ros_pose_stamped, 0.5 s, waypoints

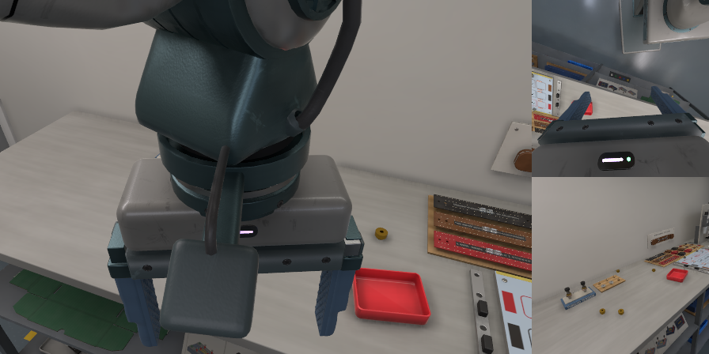R 247 -244 1201, 0 0 -100, 0 100 0, 110. Base. Camera 91 -244 1435, 81 -8 -58, -8 -100 3
pose: {position: {x: 0.2472, y: -0.2441, z: 1.2013}, orientation: {x: 0.000, y: 1.000, z: 0.000, w: 0.001}}
gripper: {position: 0.1100}
base: {forward: 0.0000, left: 0.0000, turn_left: 0.000}

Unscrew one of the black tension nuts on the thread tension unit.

pose: {position: {x: 0.2500, y: -0.2432, z: 1.2011}, orientation: {x: 0.000, y: 1.000, z: 0.000, w: 0.000}}
base: {forward: 0.0776, left: 0.0089, turn_left: 0.235}
